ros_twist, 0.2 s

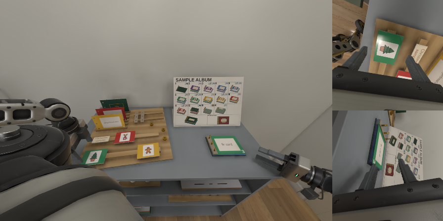R 567 -103 67, 11 98 -19, -17 20 96, 50. L 112 494 91, 0 0 -100, 68 73 0, 92. Base. Camera 108 53 504, 63 49 -60, 62 -79 0

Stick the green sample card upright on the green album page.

right_twist: {linear: {x: 0.000, y: 0.000, z: 0.000}, angular: {x: 0.00, y: 0.00, z: 0.00}}
right_gripper: {position: 0.050}
left_twist: {linear: {x: -0.016, y: 0.017, z: 0.000}, angular: {x: -0.01, y: -0.01, z: -0.03}}
left_gripper: {position: 0.092}
cmd_vel: {linear: {x: 0.000, y: 0.000}, angular: {z: 0.00}}
